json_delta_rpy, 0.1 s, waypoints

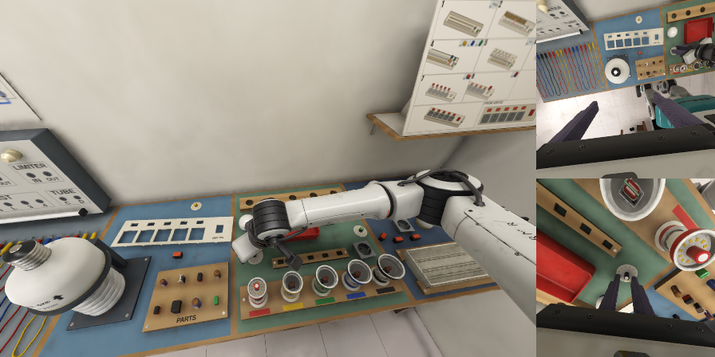R 406 10 25, 25 16 -95, -54 84 0, 25. L 268 350 450, 0 0 -100, 0 -100 0, 128. Base. Head -6 43. Camera 152 -8 550, 73 -7 -68, -10 -99 0

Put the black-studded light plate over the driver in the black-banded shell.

{"right": {"position": {"x": 0.0, "y": 0.0, "z": 0.1}, "rotation": {"roll": -0.3, "pitch": 0.5, "yaw": 0.0}, "grip": 0.00}, "left": {"position": {"x": -0.1, "y": 0.2, "z": 0.1}}, "base": {"forward": 0.3, "left": -0.2, "turn_left": 0.0}, "head": {"pan": 0.5, "tilt": -0.1}}
